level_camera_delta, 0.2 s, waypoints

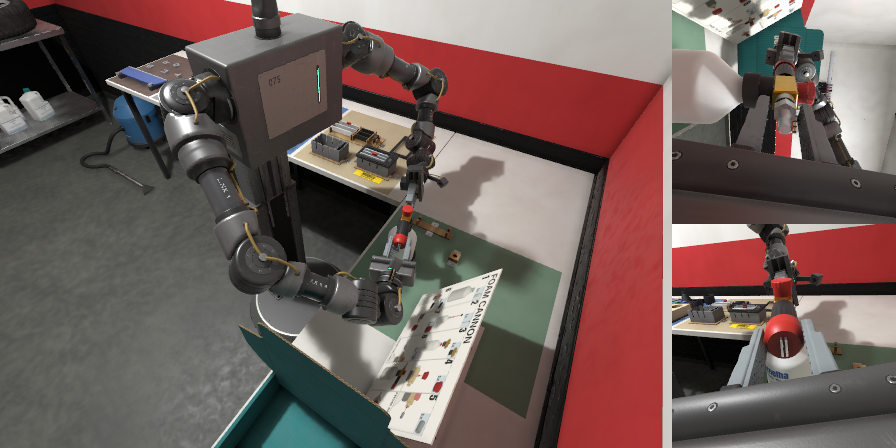R 163 685 568, 32 -2 95, 94 -15 -32, 36. L 212 682 712, -32 4 -95, -18 -98 2, 31. Base. Camera 907, -1 73 68, 100 1 0

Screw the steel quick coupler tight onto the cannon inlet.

R500500500500500500491 L499500501519497560500
